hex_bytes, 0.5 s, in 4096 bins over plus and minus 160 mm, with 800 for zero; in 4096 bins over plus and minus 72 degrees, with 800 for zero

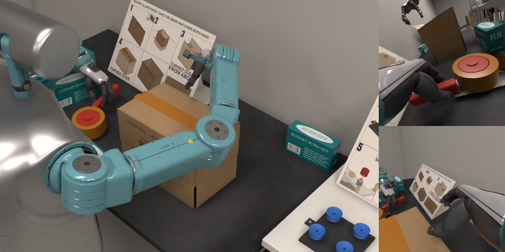R 8 925 1355, -49 85 21, 26 -8 96, 70, tips 15 4 124, 21 89 125, 4 89 125. L -304 1148 1519, 7 95 -30, -91 18 38, 17, tips 14 -28 125, 21 -59 125, 4 -61 124. Base. Camera 1984, 0 64 77, 100 0 0

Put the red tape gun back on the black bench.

80080080080080080044F8008008008008008008008008007C282A8E07EF8587DEC9A7FD97587D80C74B83E7F171E875800800800
